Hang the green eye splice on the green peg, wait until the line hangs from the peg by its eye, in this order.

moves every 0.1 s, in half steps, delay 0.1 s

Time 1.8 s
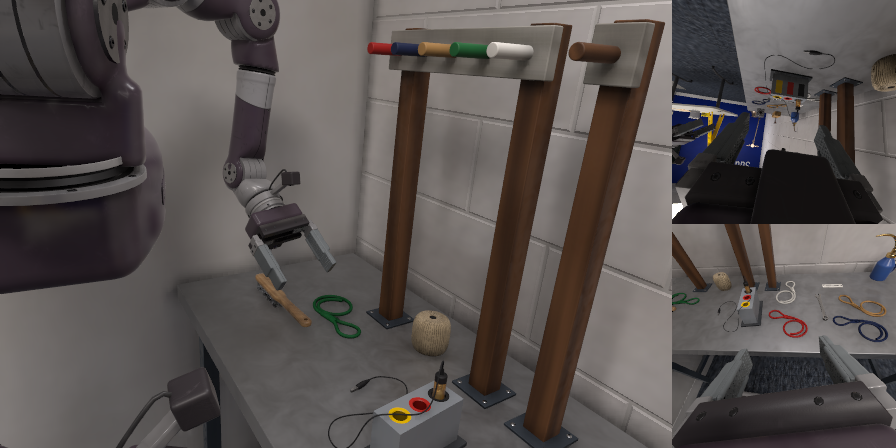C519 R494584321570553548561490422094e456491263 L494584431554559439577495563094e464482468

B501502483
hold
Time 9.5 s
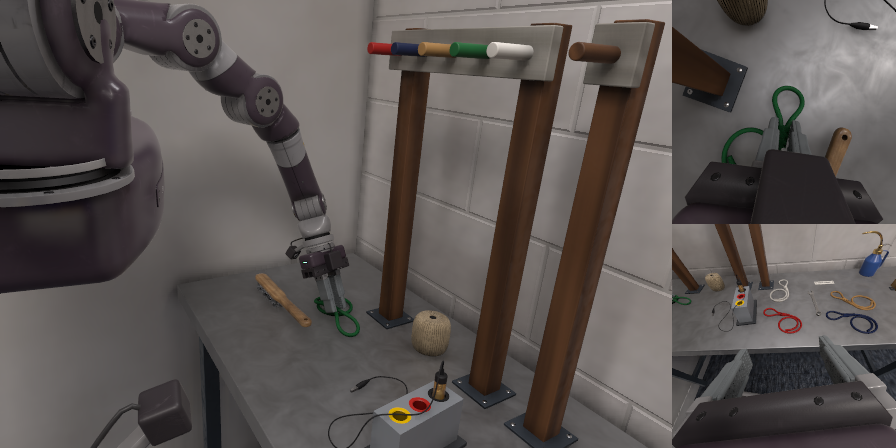C519 R493584319571553546559490420094e453491262 L506622480533589468427503432017e462512472

L503396488485478476500
L506386485483476474500
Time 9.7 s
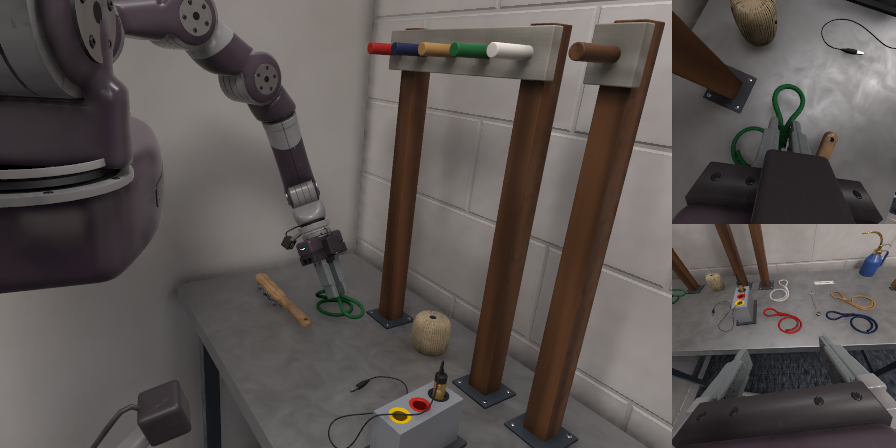C519 R493584319571553546559490420094e453491262 L507612479543584467433506426017e460502473

L506382481481476471500
L505380476484478470500
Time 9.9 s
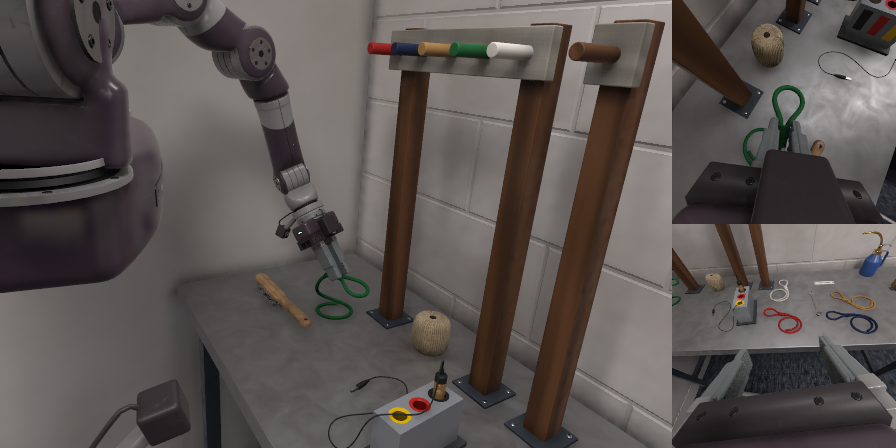C519 R493584319571553546559490420094e453491262 L508600477554577467441508420017e457493473

L505380472486478470500e457422470
L506382468488478470500
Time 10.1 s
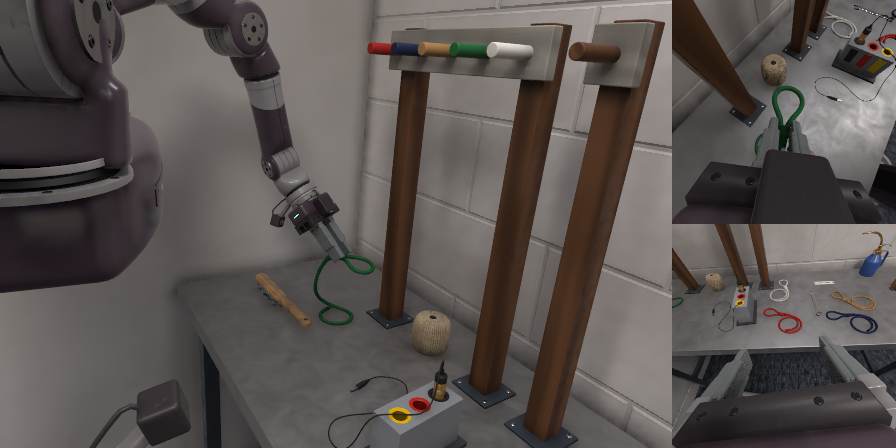C519 R493584319571553546559490420094e453491262 L508587475565570469449510415017e453484471

L506382465490478470500
L505386462492476471500
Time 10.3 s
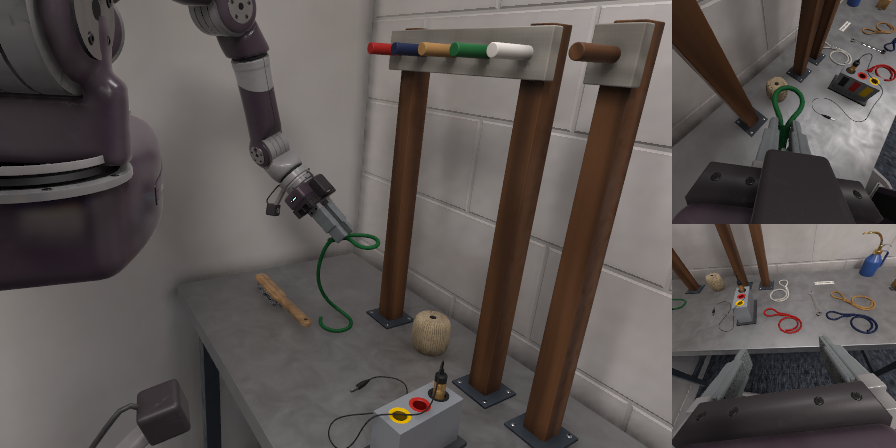C519 R493584319571553546559490420094e453491262 L509575471574562473458512410017e449476466

L507390461494476469500
L507396459496474469500
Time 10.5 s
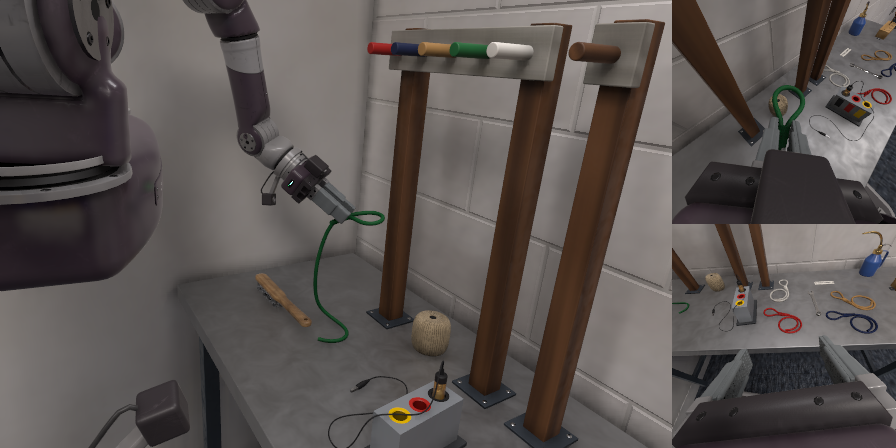C519 R493584319571553546559490420094e453491262 L510563467582553480468514406017e447468461

L507400459498472469500
L505406458500472470500
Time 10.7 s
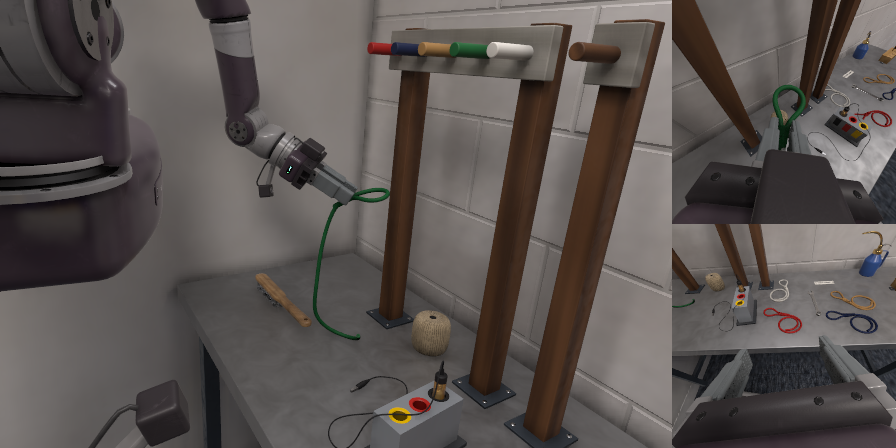C519 R493584319571553546559490420094e453491262 L510553462589544488480516403017e444462454

L505414458500472470500
L505418458498472469500
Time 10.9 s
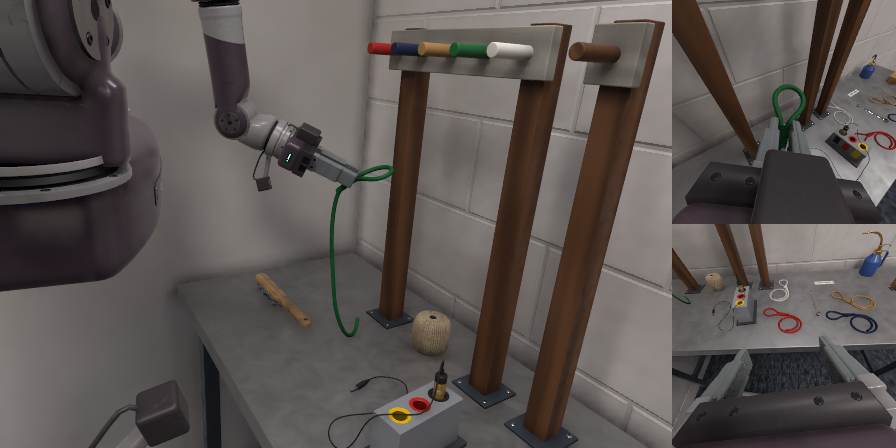C519 R493584319571553546559490420094e453491262 L511544458594535498492518402017e443458447

L505422460498472471500
L505426460499472472500
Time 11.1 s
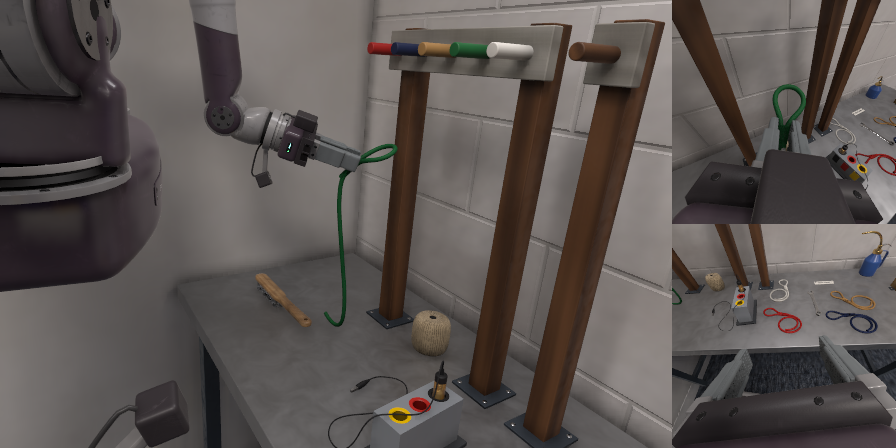C519 R493584319571553546559490420094e453491262 L511536454596526508503517402017e442454440

L505428458500470470500
L505432458498470469500
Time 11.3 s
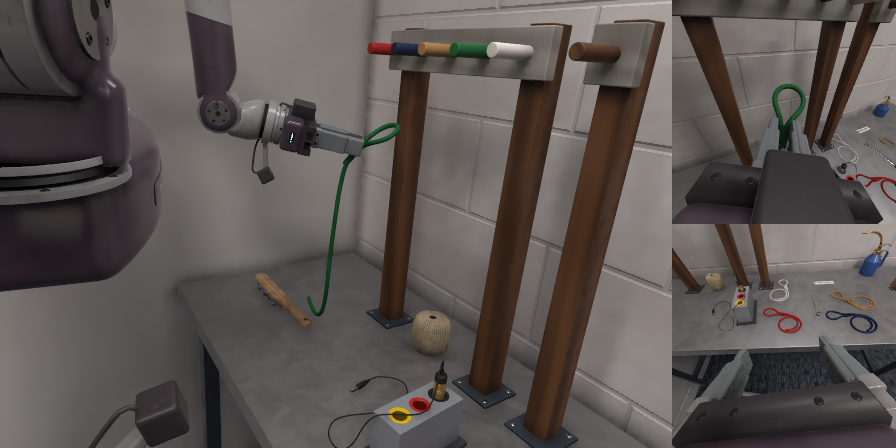C519 R493584319571553546559490420094e453491262 L512528449597516518516516403017e442452432

L505436460498472471500
L507438461498472471500
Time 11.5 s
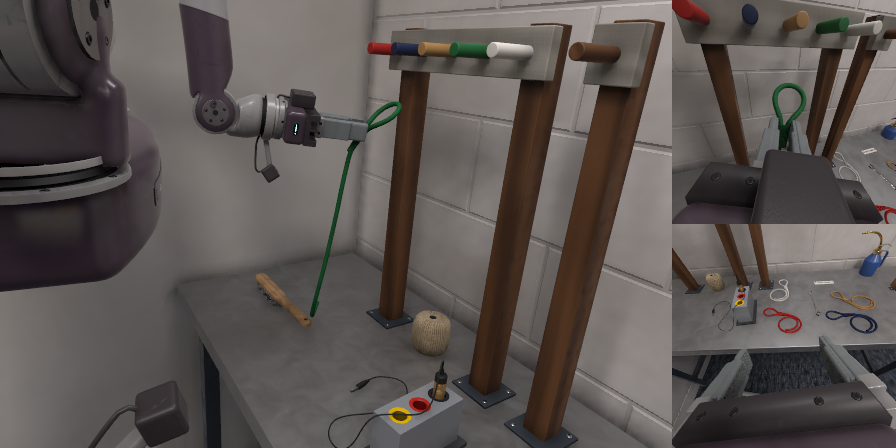C519 R493584319571553546559490420094e453491262 L512522445596506528527513405017e442451425

L509440459498472469500
L513446463498476471500
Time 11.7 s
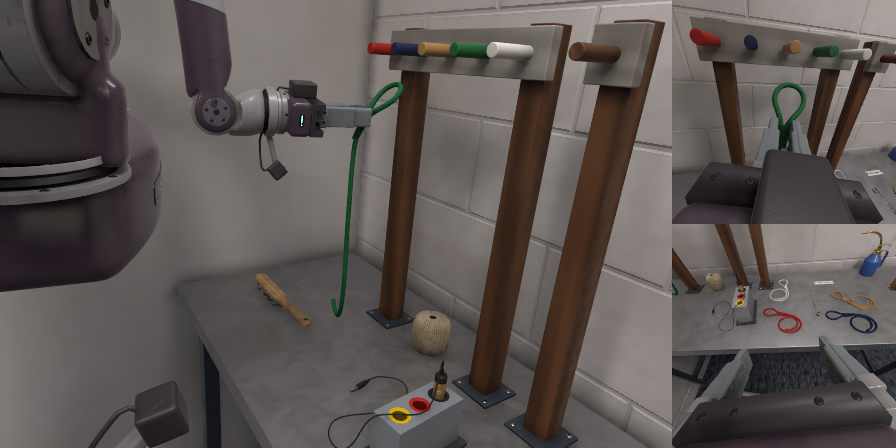C519 R493584319571553546559490420094e453491262 L513515441592497538538509408017e442451418

L516456470497480475500
L520468484498484482500
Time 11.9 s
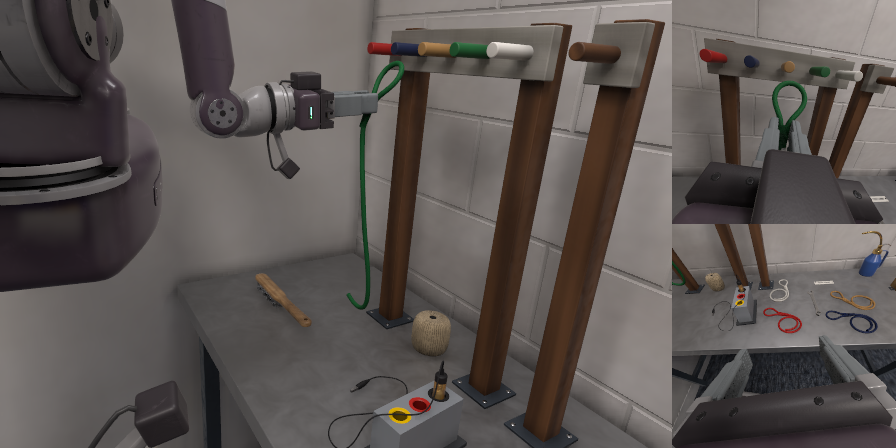C519 R493584319571553546559490420094e453491262 L515511437588489545546504411017e443452414

L521480497498488486500
L512490503499494492500
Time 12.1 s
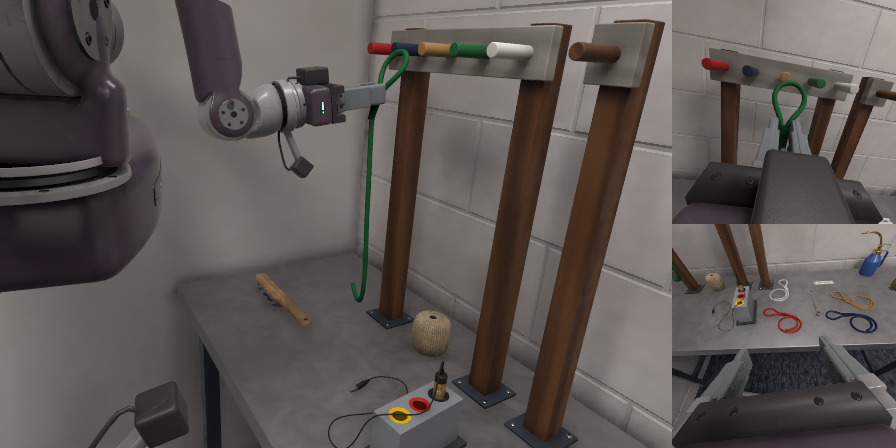C519 R493584319571553546559490420094e453491262 L517508436585484550550501414017e444453412

hold
hold
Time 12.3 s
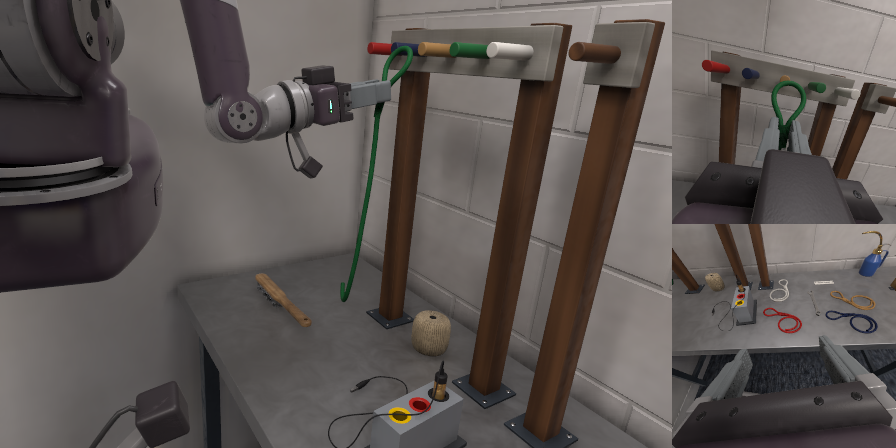C519 R493584319571553546559490420094e453491262 L518508436585483550551500414017e445453412

hold
hold
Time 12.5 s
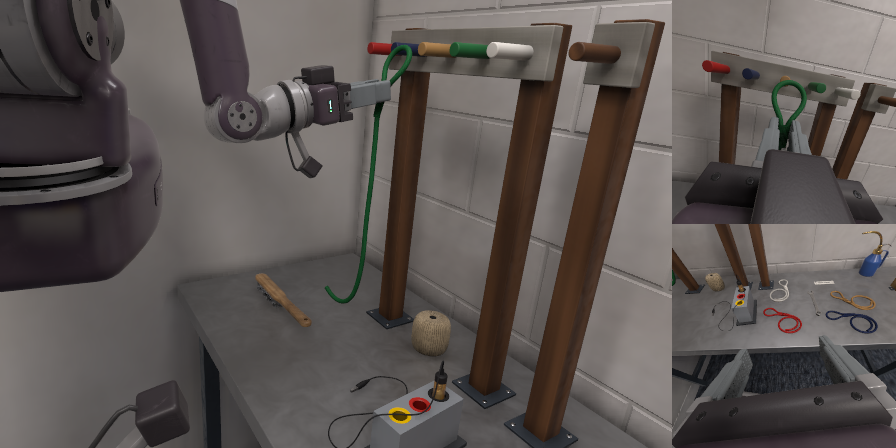C519 R493584319571553546559490420094e453491262 L517508436585483550551500414017e445453412

hold
hold
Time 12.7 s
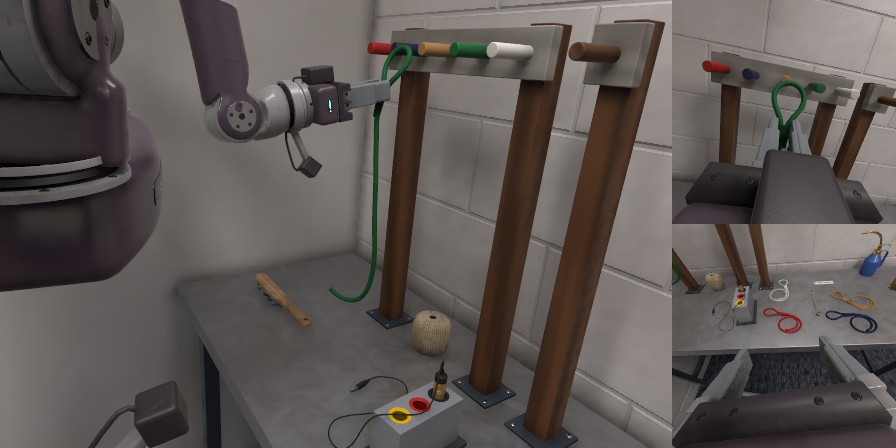C519 R493584319571553546559490420094e453491262 L517508436585483550551501414017e445453412

hold
hold
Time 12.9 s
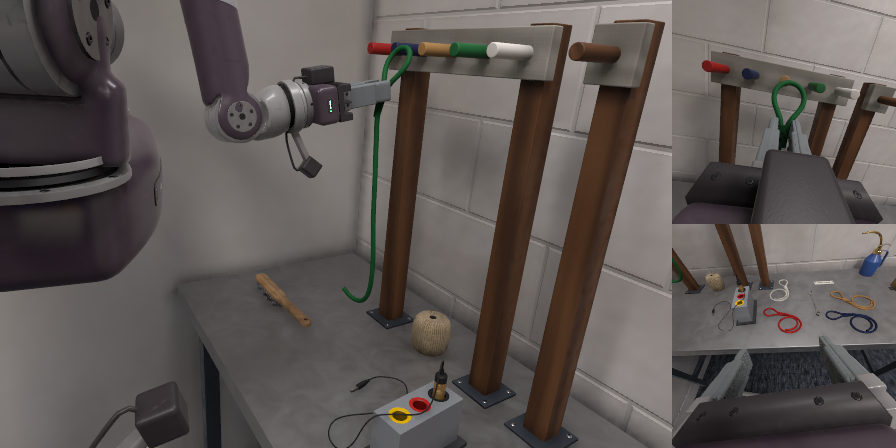C519 R493584319571553546559490420094e453491262 L517508436585483550551501414017e445453412

hold
hold
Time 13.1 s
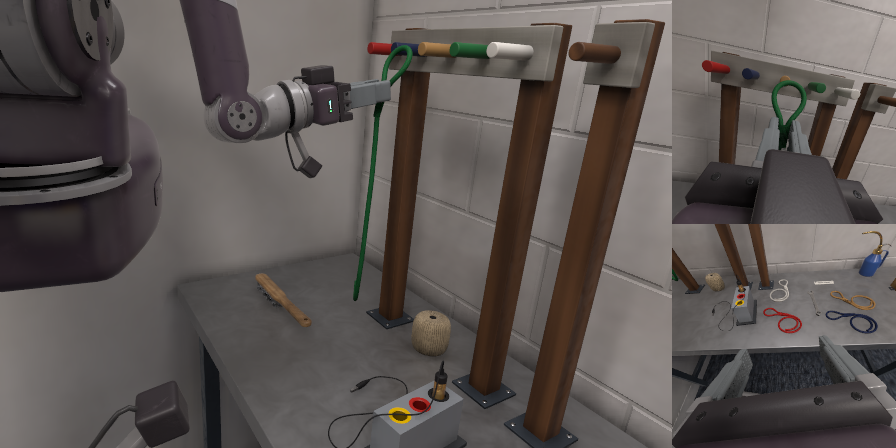C519 R493584319571553546559490420094e453491262 L517508436585483550551501414017e445453412

hold
hold
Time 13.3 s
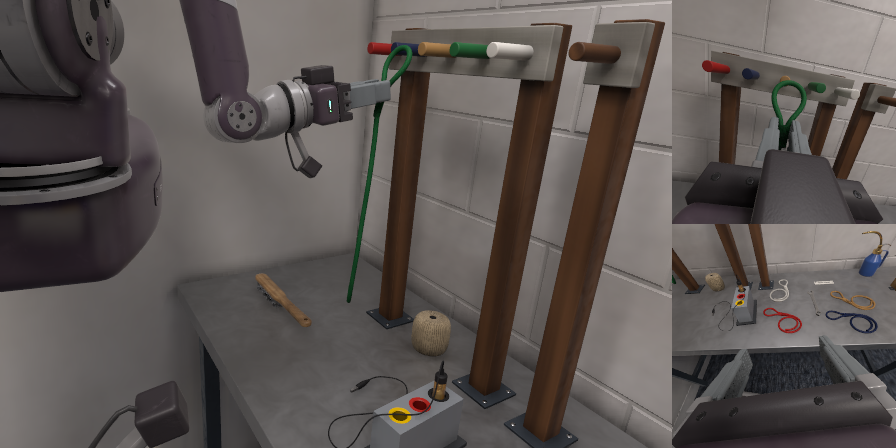C519 R493584319571553546559490420094e453491262 L517508436585483550551501414017e445453412

hold
hold
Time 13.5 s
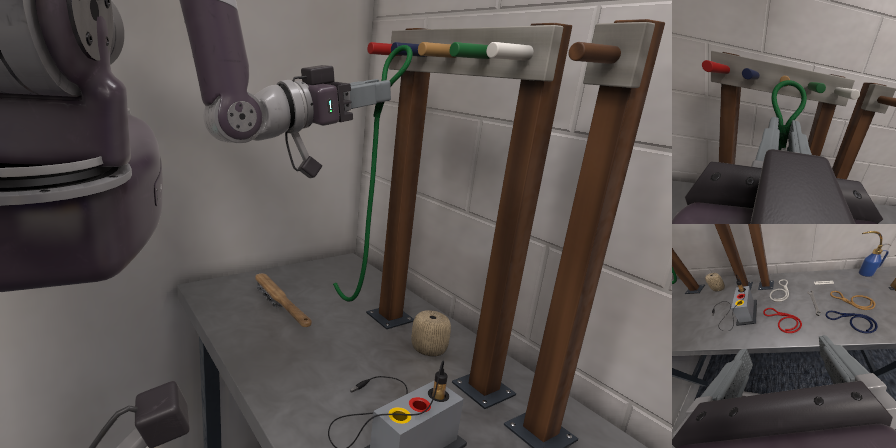C519 R493584319571553546559490420094e453491262 L517508436585483550551501414017e445453412

hold
hold
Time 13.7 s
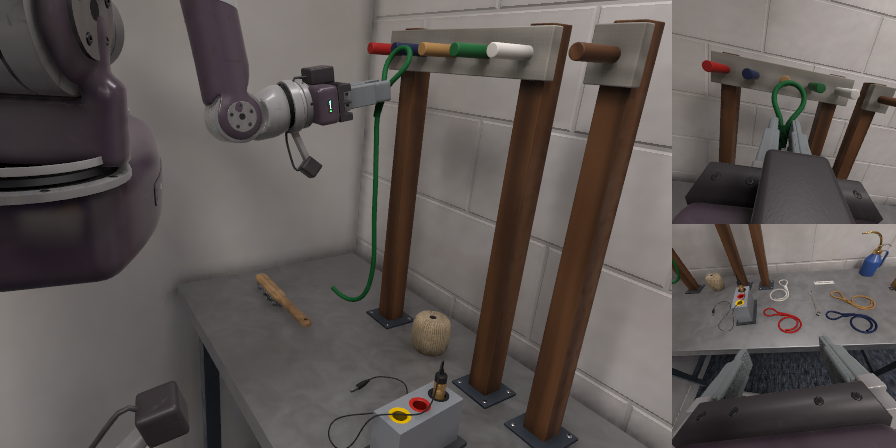C519 R493584319571553546559490420094e453491262 L517508436585483550551501414017e445453412

hold
hold
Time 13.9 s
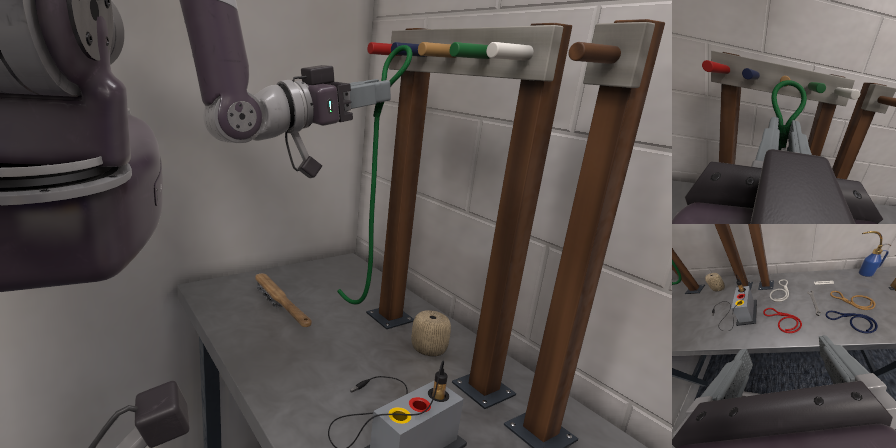C519 R493584319571553546559490420094e453491262 L517508436585483550551501414017e445453412

hold
hold
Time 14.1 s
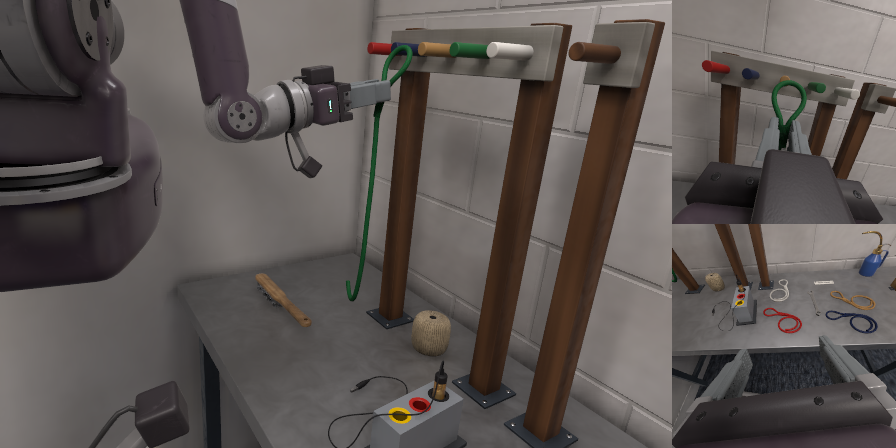C519 R493584319571553546559490420094e453491262 L517508436585483550551501414017e445453412

hold
hold
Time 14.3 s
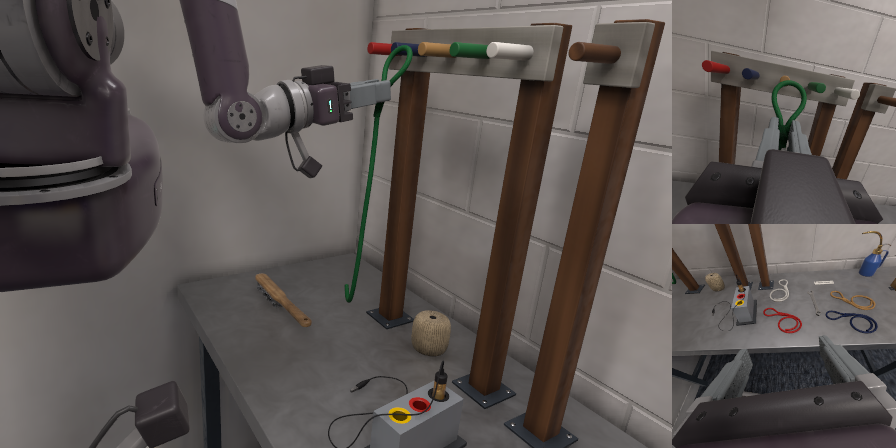C519 R493584319571553546559490420094e453491262 L517508436585483550551501414017e445453412

hold
hold
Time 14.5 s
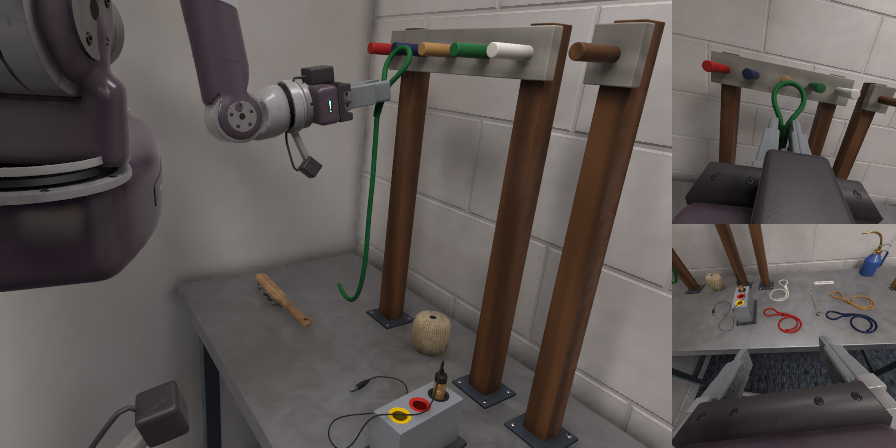C519 R493584319571553546559490420094e453491262 L517508436585483550551501414017e445453412

hold
hold
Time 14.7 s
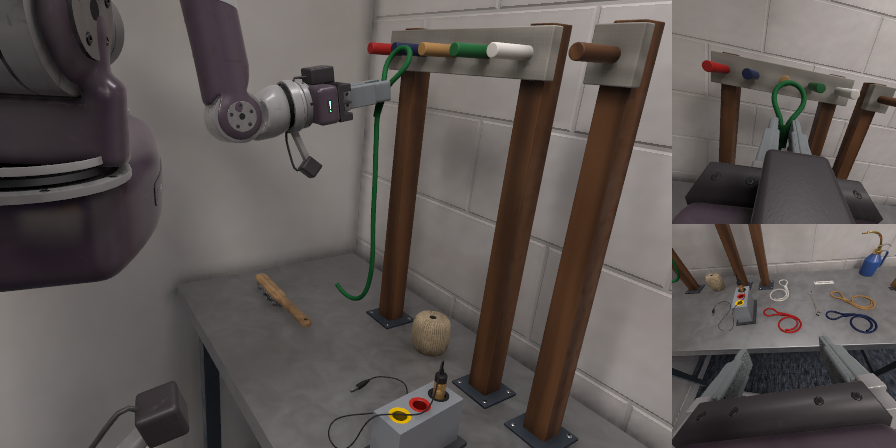C519 R493584319571553546559490420094e453491262 L517508436585483550551501414017e445453412

hold
hold
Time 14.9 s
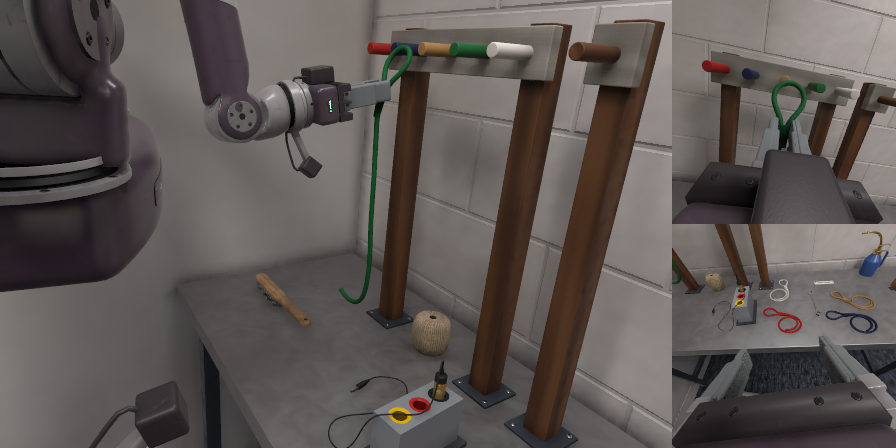C519 R493584319571553546559490420094e453491262 L517508436585483550551501414017e445453412

hold
hold
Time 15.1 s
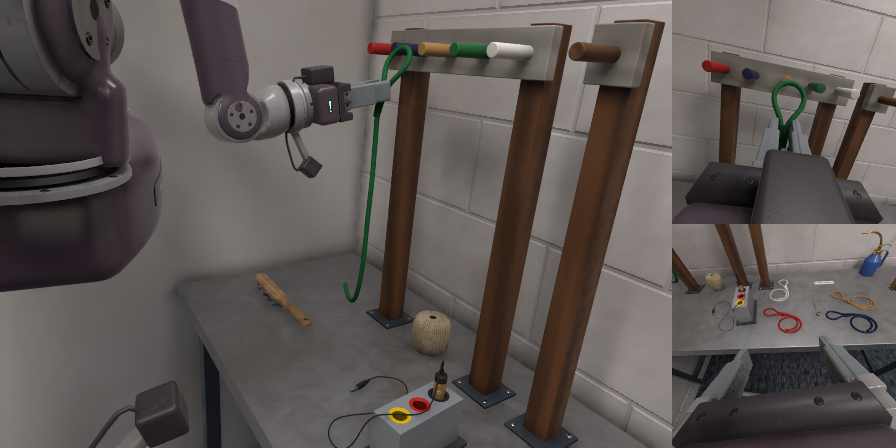C519 R493584319571553546559490420094e453491262 L517508436585483550551501414017e445453412

hold
hold
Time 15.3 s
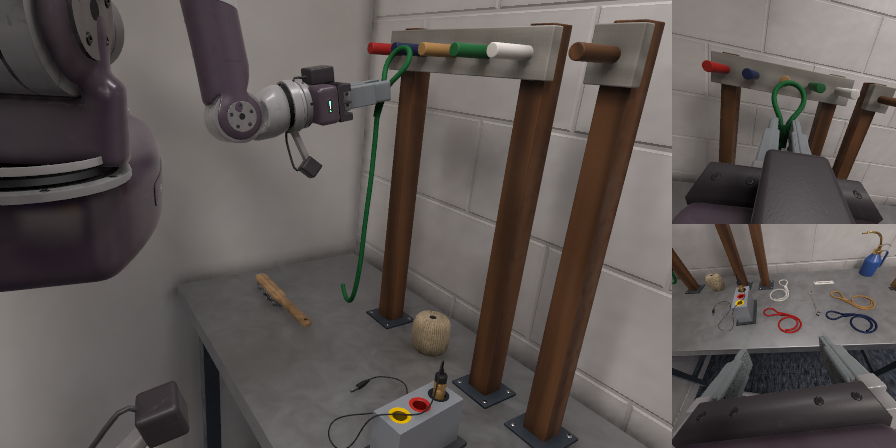C519 R493584319571553546559490420094e453491262 L517508436585483550551501414017e445453412

hold
hold
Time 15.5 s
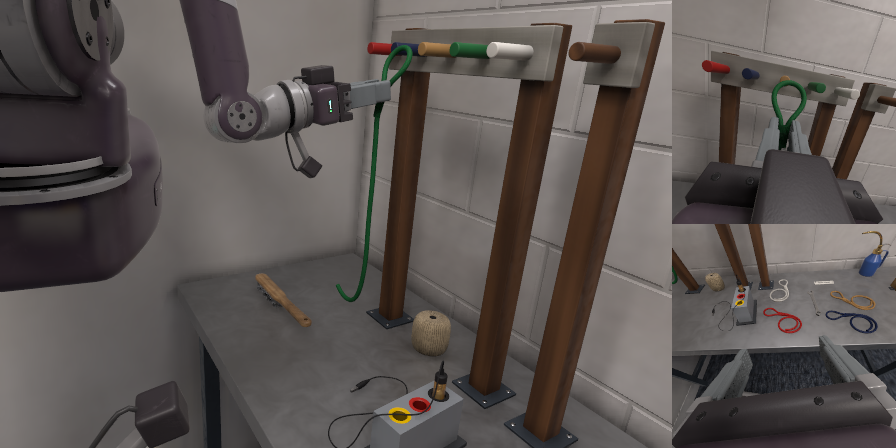C519 R493584319571553546559490420094e453491262 L517508436585483550551501414017e445453412

hold
hold
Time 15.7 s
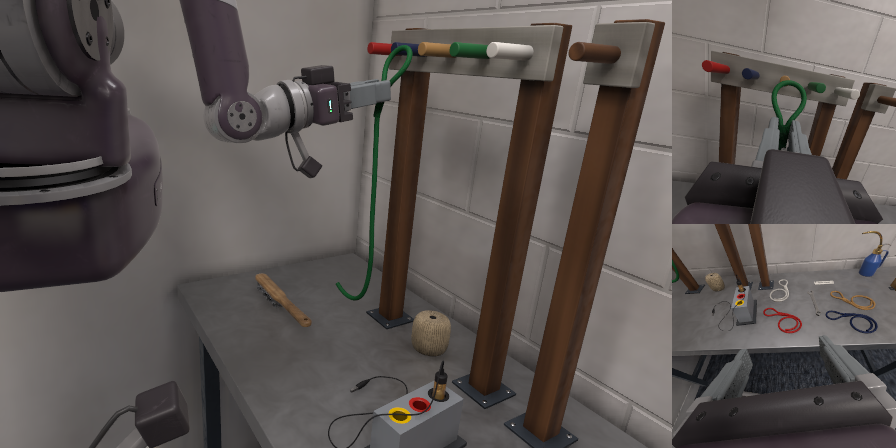C519 R493584319571553546559490420094e453491262 L517508436585483550551501414017e445453412

hold
hold
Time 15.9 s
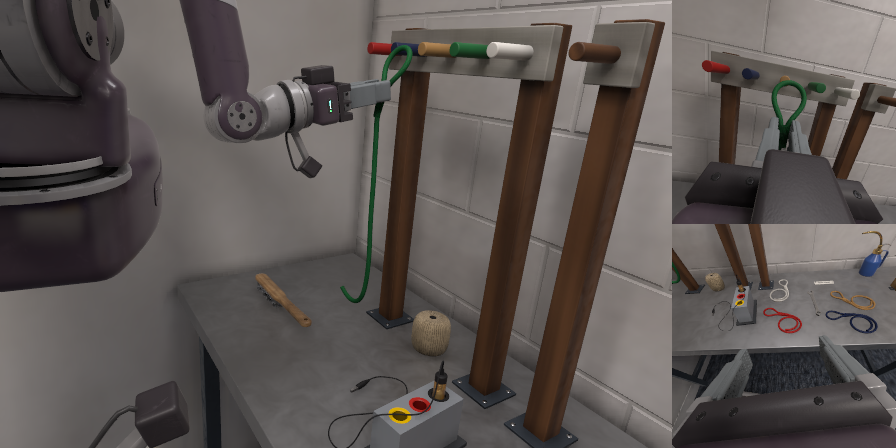C519 R493584319571553546559490420094e453491262 L517508436585483550551501414017e445453412

hold
hold
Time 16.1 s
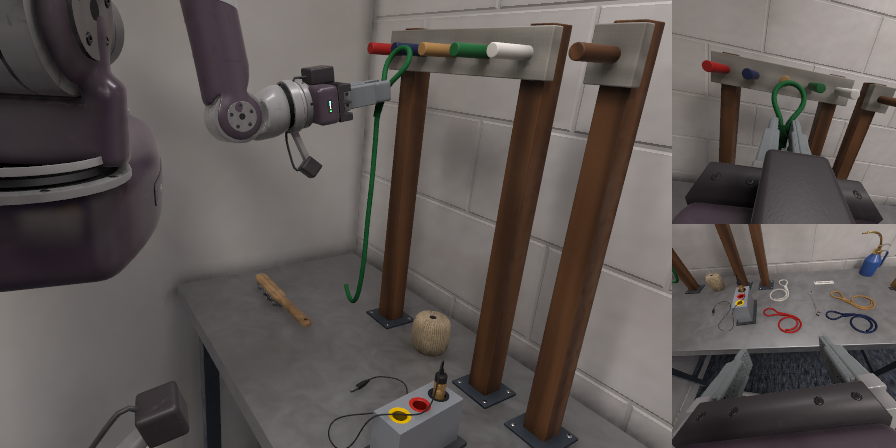C519 R493584319571553546559490420094e453491262 L517508436585483550551501414017e445453412

hold
hold
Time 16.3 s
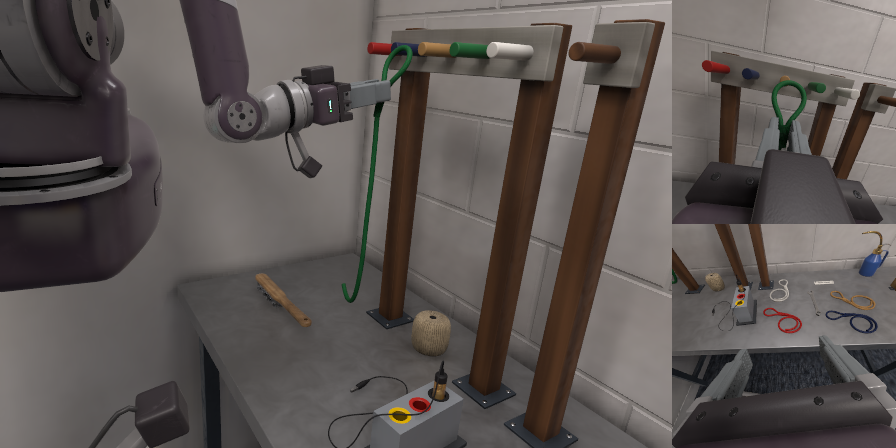C519 R493584319571553546559490420094e453491262 L517508436585483550551501414017e445453412

hold
hold
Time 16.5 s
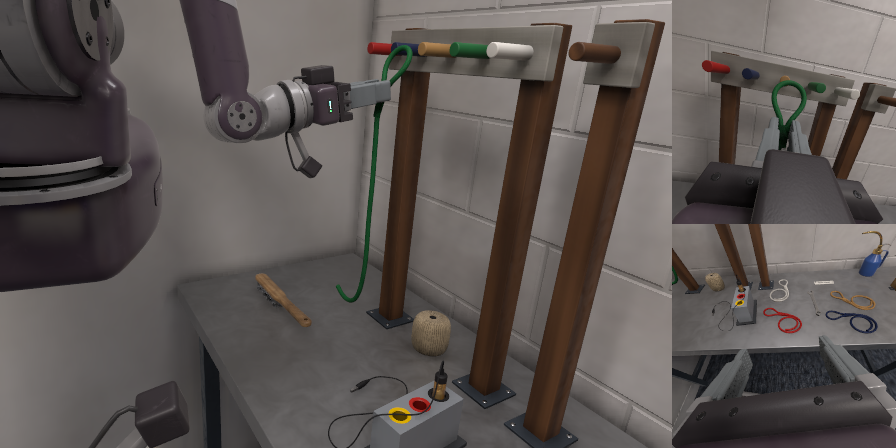C519 R493584319571553546559490420094e453491262 L517508436585483550551501414017e445453412

hold
hold
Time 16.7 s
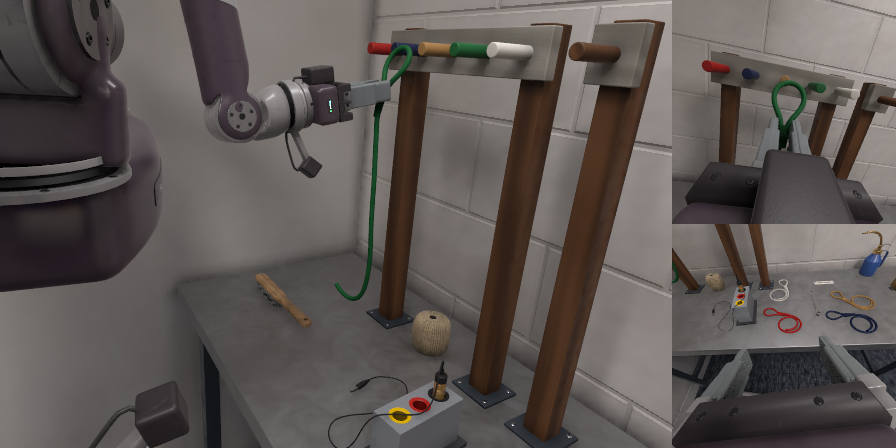C519 R493584319571553546559490420094e453491262 L517508436585483550551501414017e445453412

hold
hold
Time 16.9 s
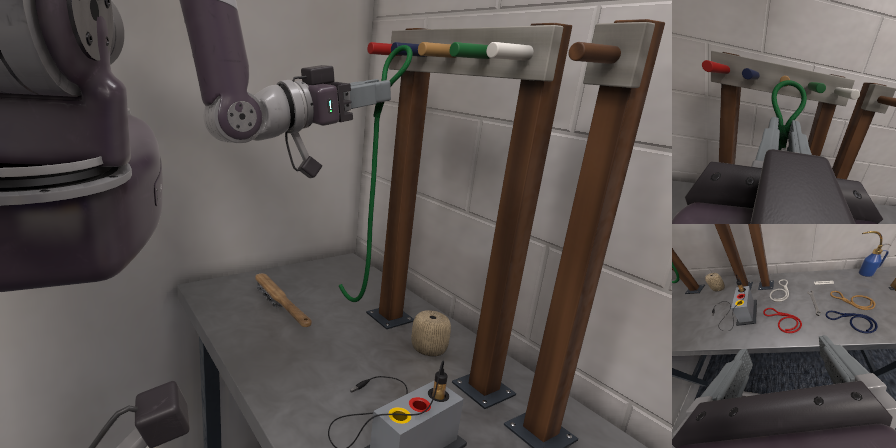C519 R493584319571553546559490420094e453491262 L517508436585483550551501414017e445453412

hold
hold
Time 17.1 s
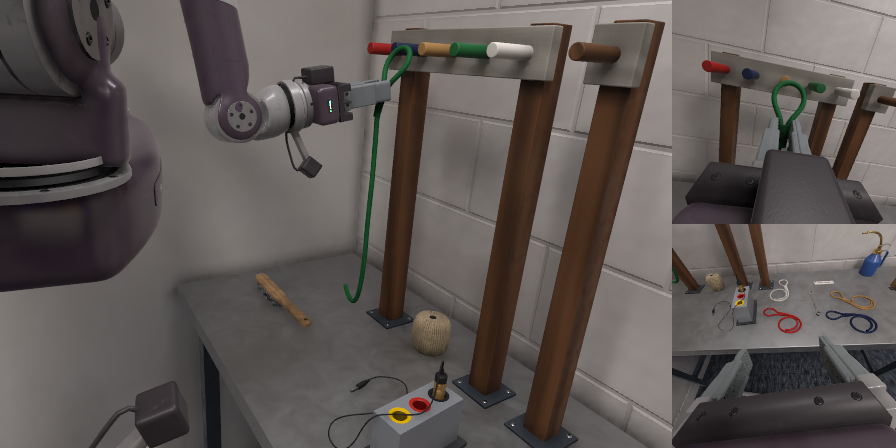C519 R493584319571553546559490420094e453491262 L517508436585483550551501414017e445453412

hold
hold
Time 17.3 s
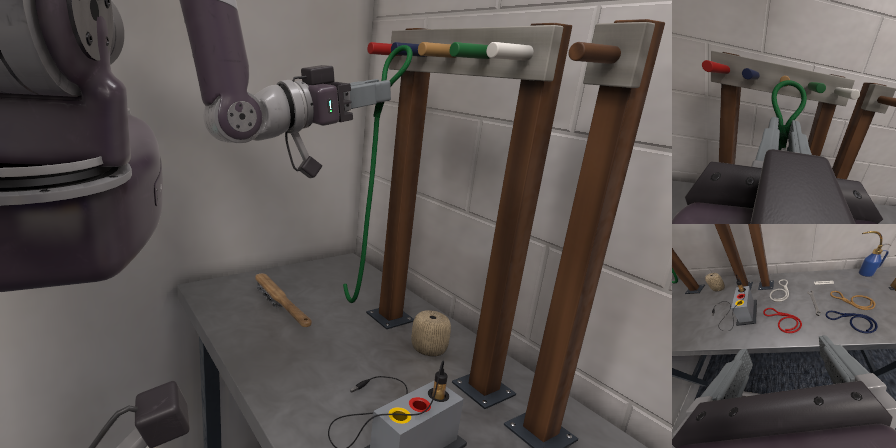C519 R493584319571553546559490420094e453491262 L517508436585483550551501414017e445453412

hold
hold
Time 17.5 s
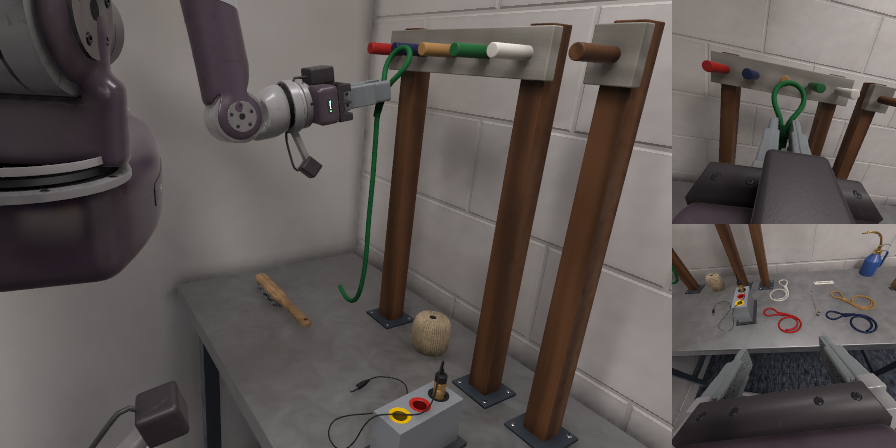C519 R493584319571553546559490420094e453491262 L517508436585483550551501414017e445453412

hold
hold
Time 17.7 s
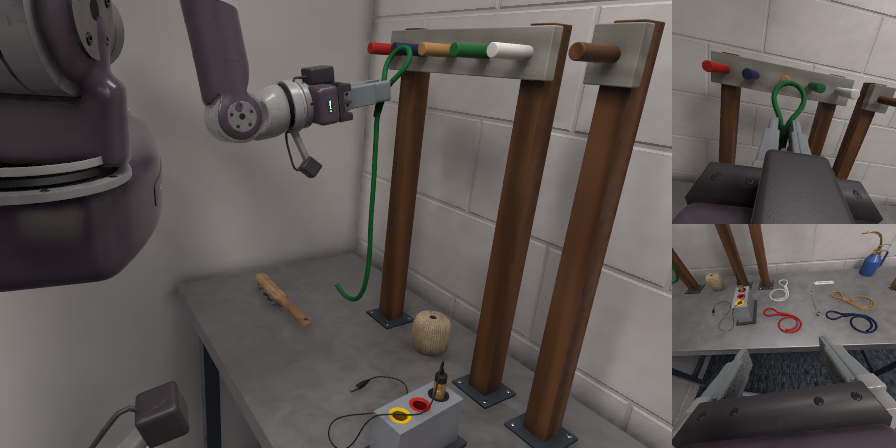C519 R493584319571553546559490420094e453491262 L517508436585483550551501414017e445453412

hold
hold
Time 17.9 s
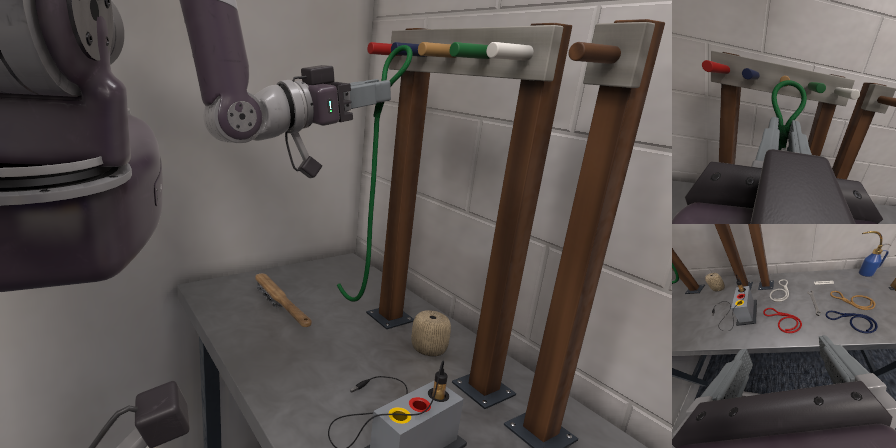C519 R493584319571553546559490420094e453491262 L517508436585483550551501414017e445453412

L511494489e507498491
L523488475
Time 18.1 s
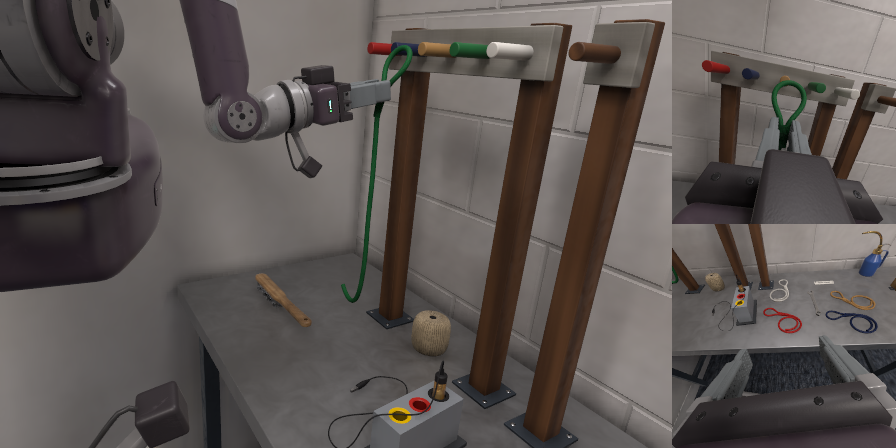C519 R493584319571553546559490420094e453491262 L518507435585483550551501414017e445453411

L535482462
L543480459498500500500
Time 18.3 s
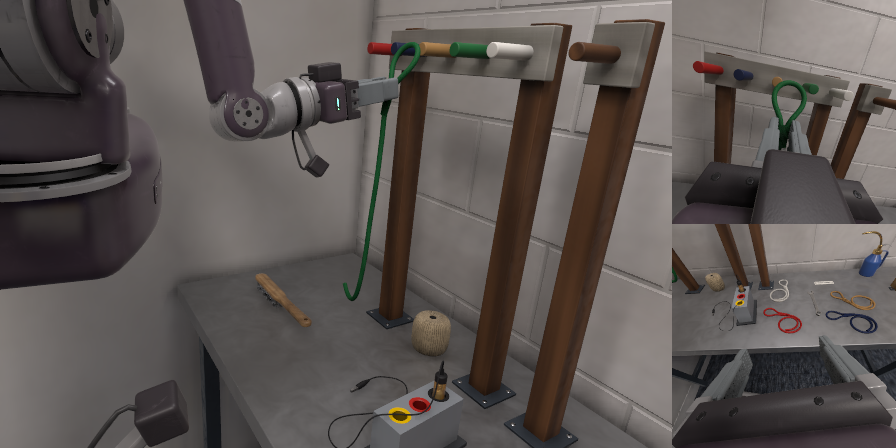C519 R493584319571553546559490420094e453491262 L522506431585483550551501414017e446453409

L550482468
L554484485500500500500
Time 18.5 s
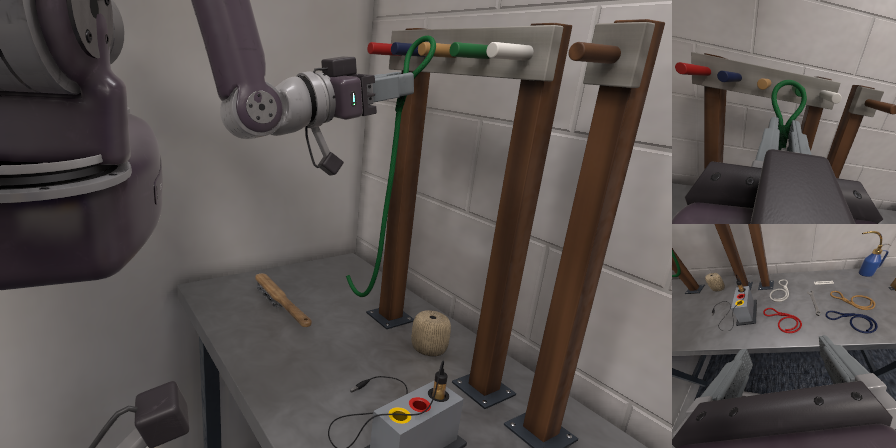C519 R493584319571553546559490420094e453491262 L527504427584483551552500414017e448453407

L552490506
L548496522
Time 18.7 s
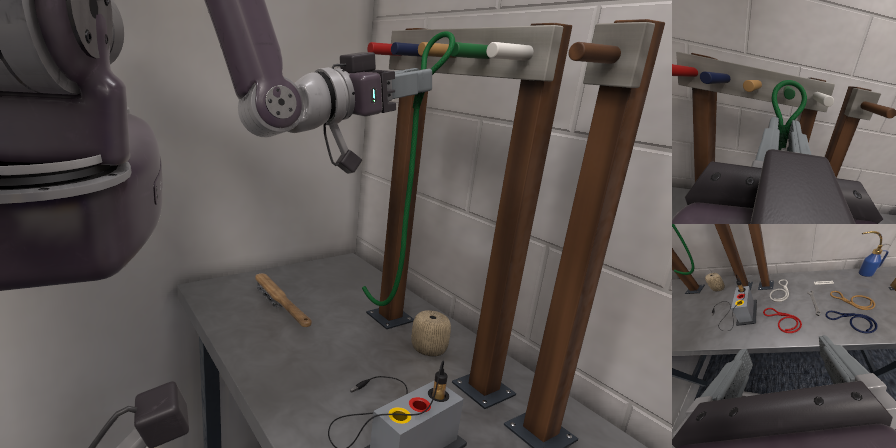C519 R493584319571553546559490420094e452491262 L533503427584483551552500415017e451453407

L543500528
L539500527
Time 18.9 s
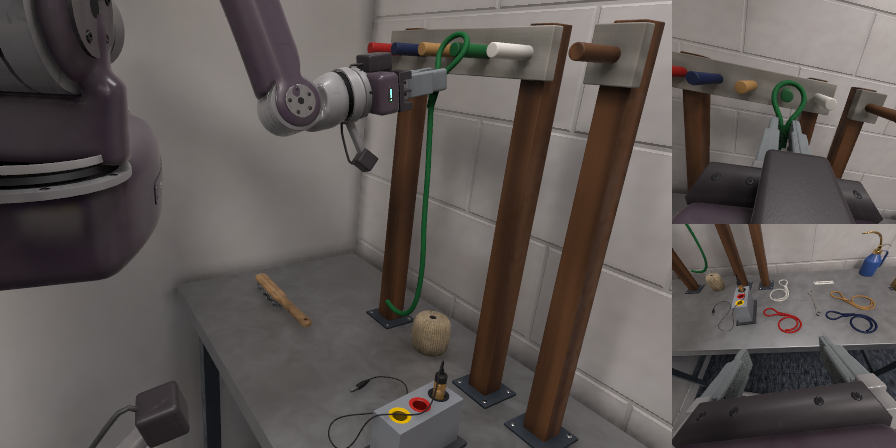C519 R493584319571553546559490420094e452491262 L538503430584483551552500414017e453455408

L529504524
L518510516
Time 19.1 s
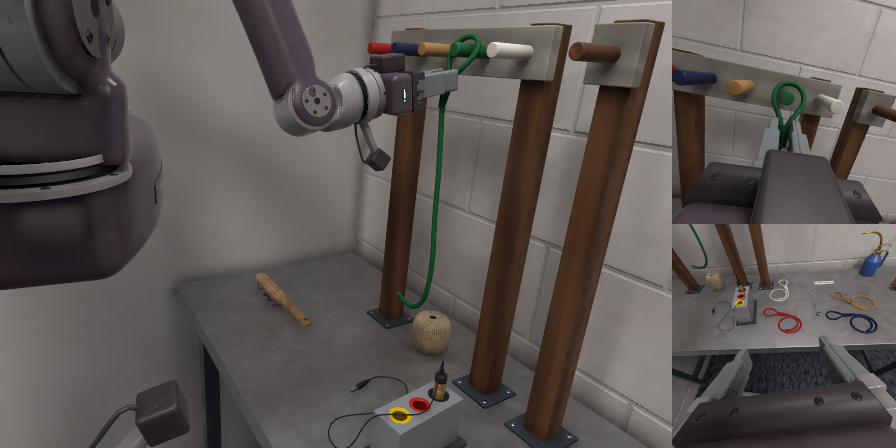C519 R493584319571553546559490420094e452491262 L542503432584483551552500414017e455456410

L509514511
L503512506
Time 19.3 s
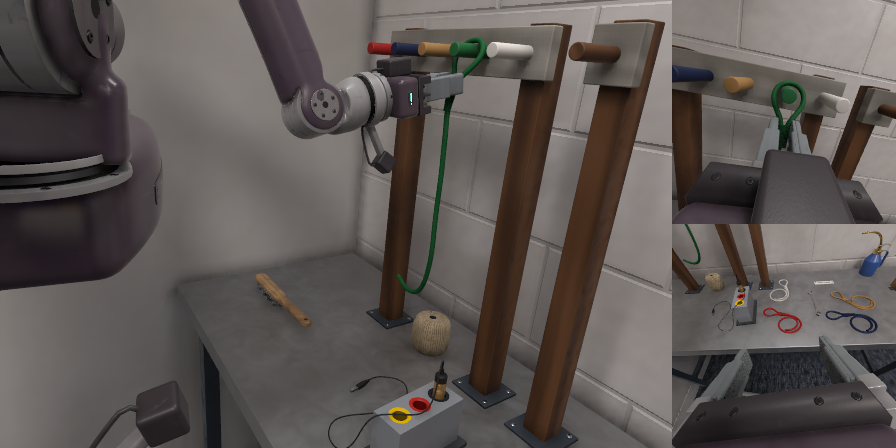C519 R493584319571553546559490420094e453491262 L543505433584483551552500414017e457457410

L500508504
hold
